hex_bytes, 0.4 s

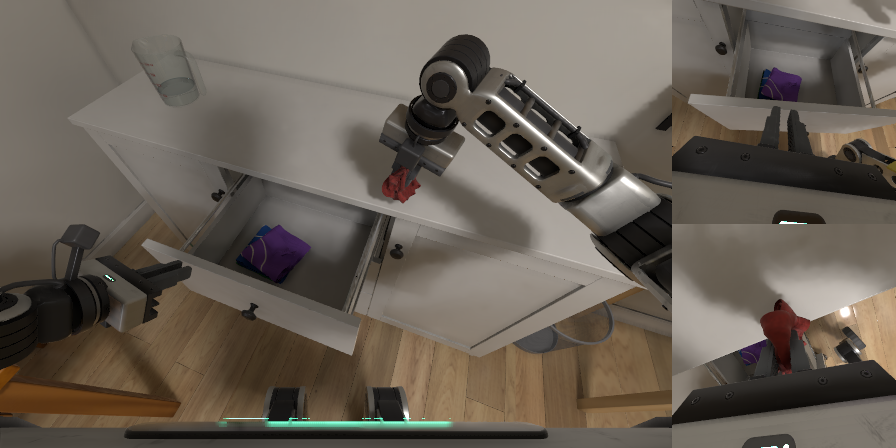R 121 362 368, -7 98 20, 82 17 -55, 16. L -265 424 207, 36 67 65, 87 0 -49, 12. Base. Head 0 54. Camera 1250, 0 81 58, 100 0 0

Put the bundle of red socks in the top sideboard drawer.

6926EA82F84379DB16E55800800800800800800E3D800800800800800
